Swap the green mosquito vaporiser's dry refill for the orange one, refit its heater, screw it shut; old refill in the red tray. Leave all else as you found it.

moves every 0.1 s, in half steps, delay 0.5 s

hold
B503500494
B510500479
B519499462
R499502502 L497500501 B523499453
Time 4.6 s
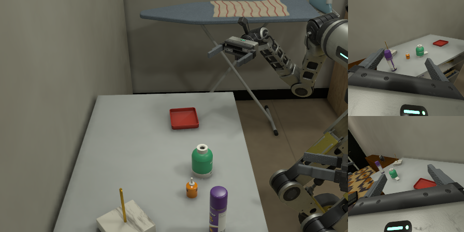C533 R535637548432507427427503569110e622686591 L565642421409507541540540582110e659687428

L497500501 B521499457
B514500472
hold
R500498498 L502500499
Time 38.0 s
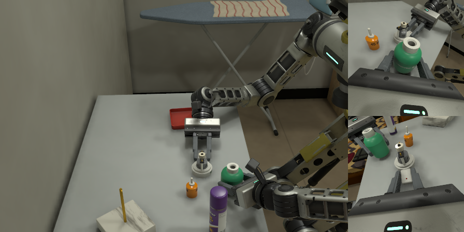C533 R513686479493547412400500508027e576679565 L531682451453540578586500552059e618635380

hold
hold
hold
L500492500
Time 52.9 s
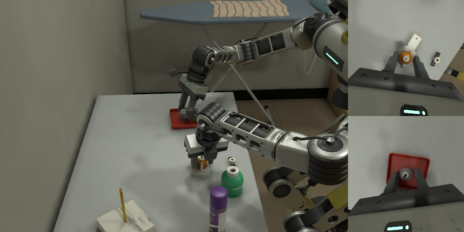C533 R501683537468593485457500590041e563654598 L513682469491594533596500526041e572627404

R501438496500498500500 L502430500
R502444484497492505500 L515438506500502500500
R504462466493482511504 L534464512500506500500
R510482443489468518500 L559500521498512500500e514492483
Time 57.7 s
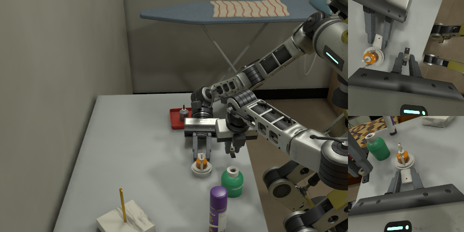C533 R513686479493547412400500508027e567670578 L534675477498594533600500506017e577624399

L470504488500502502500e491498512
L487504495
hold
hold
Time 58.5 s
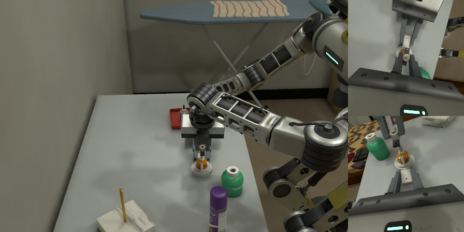C533 R513686479493547412400500508027e567671578 L513668469502594533600500492017e569620407

L498508500
L498514500
L498518500
L498518500
L500520500
L500518500
L500516498
L500516498
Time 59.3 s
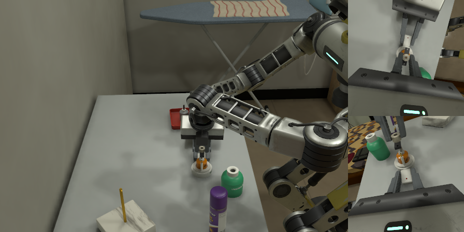C533 R513686479493547412400500508027e567671578 L513670469502594533600500492017e569621408

L500510500
hold
L500506500
hold
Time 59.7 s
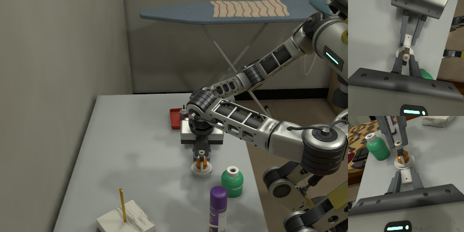C533 R513686479493547412400500508027e567671578 L513673469502594533600500492017e569623408

hold
L500506500500500500511
hold
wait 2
L500492500
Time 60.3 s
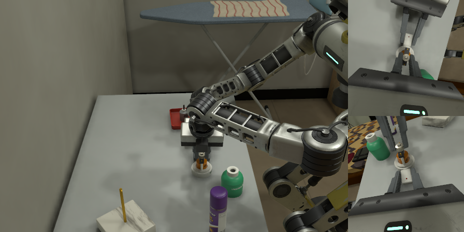C533 R513686479493547412400500508027e567671578 L513675469502594533600500492017e569624408

L500478500
L503464495496496499516
L512454486490490500500
L530460468482480500532
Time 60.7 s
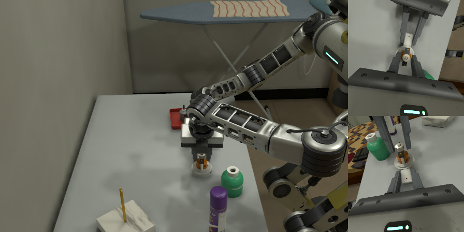C533 R513686479493547412400500508027e567671578 L513676469502594533600500492028e569624408

L555480445471468499500
L569500430466462498510
L571508429466464496500
L559510443473472493500e529480472
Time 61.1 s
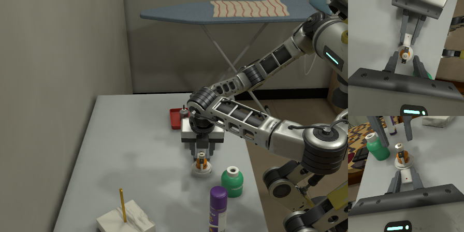C533 R513686479493547412400500508027e567671578 L513672469502595532600500493040e569622407

L541504461483482494500e521488481
L522500479493492496500e513494489
hold
L502500499498500500500
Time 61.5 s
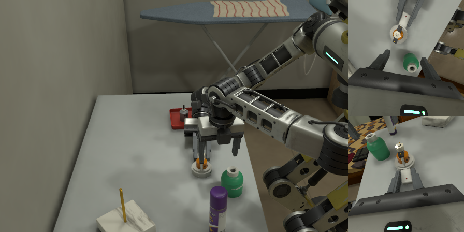C533 R513686479493547412400500508027e567671578 L525667457498599511598500517082e575616400

hold
hold
R500500500
hold
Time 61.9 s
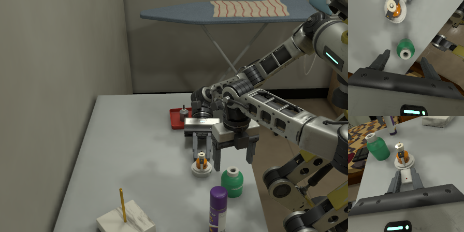C533 R513686479493547412400500508027e567671578 L532668449500600500596500529082e580614395

hold
L500510500500500500496
L498522500500500500492
L499542498
L499556498
L500558498
L500550500
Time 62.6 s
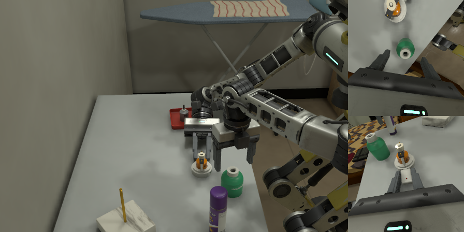C533 R513686479493547412400500508027e567671578 L532668449500600500596500529082e580614395

L500536502
L500522500
L500512500
hold
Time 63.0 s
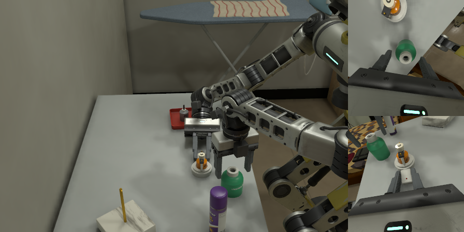C533 R513686479493547412400500508027e567671578 L532676449500600500596500529074e580617395

hold
L500498500500500500477
hold
hold
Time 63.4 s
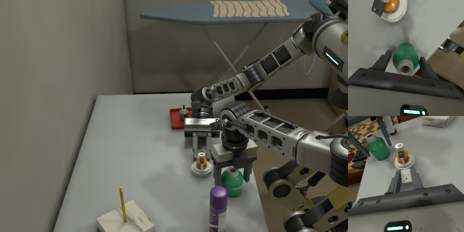C533 R513686479493547412400500508027e567671578 L532684449500600500596500529074e580621396

hold
hold
hold
L500490500
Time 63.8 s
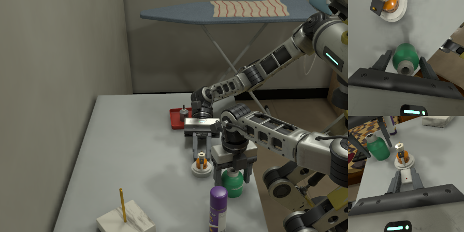C533 R513686479493547412400500508027e567671578 L532684449500600500596500529072e580621396

L500476500
L498452501
L495432505
L484422517e486462513
L470424532
L450444552
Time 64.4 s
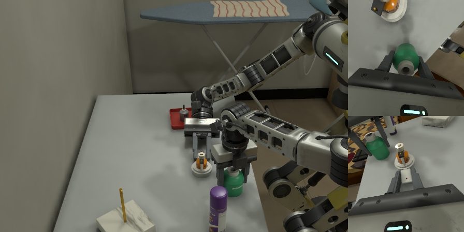C533 R513686479493547412400500508027e567671578 L532683449500600500596500529059e580621396

L436468567
L436486567
L444492558
L461496540
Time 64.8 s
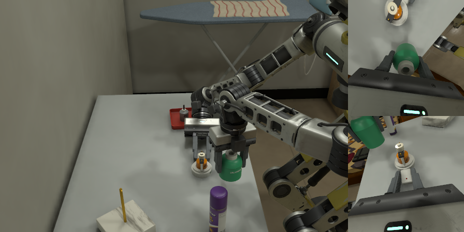C533 R513686479493547412400500508027e567671578 L530671450500600500596500529059e579615397

L475498525
L489498510
hold
L500500500
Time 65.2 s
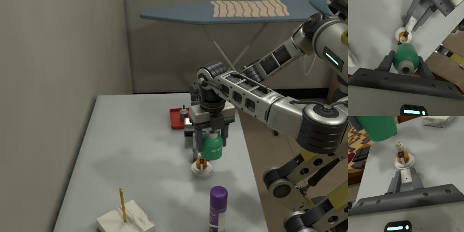C533 R513686479493547412400500508027e567671578 L517662464501600499596500529059e567612410

hold
hold
L498512500500498500500
L498526500500494500500
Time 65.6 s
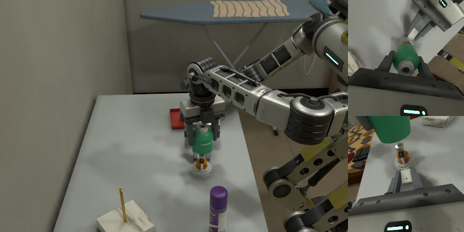C533 R513686479493547412400500508027e567671578 L513662469500600500596500529059e563611418

L500544500500486500500e498516500
L500556500500482500500e501522496
L500558500502482500500e501526496
L500552500502486500500e500520498
L500538500500492500500e498514501
L500526500
